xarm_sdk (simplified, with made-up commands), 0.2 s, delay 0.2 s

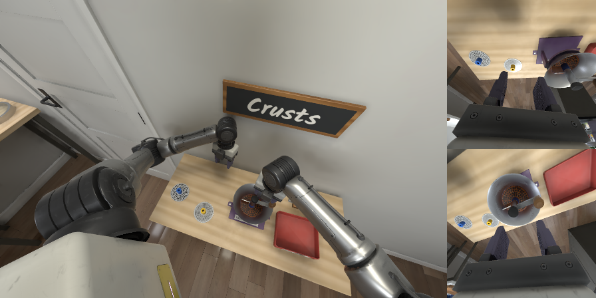R 422 142 1124, 0 0 -100, 48 -88 0, 53. L 370 354 1078, -16 -16 -97, 48 -87 6, 49. Base. Camera 196 61 1689, 28 48 -83, 86 -51 0
right.set_servo_cartesian([421.6, 141.8, 1124.0, 179.8, 0.0, 28.9])
right.set_gripper_position(475)
left.set_servo_cartesian([370.4, 354.0, 1078.4, 176.4, 12.5, 28.0])
left.set_gripper_position(440)
base.move(0.0, 0.0, 0.0)

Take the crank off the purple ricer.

right.set_servo_cartesian([406.1, 159.5, 1071.5, 179.8, 0.1, 38.0])
left.set_servo_cartesian([370.3, 354.0, 1078.9, 176.3, 12.5, 28.0])
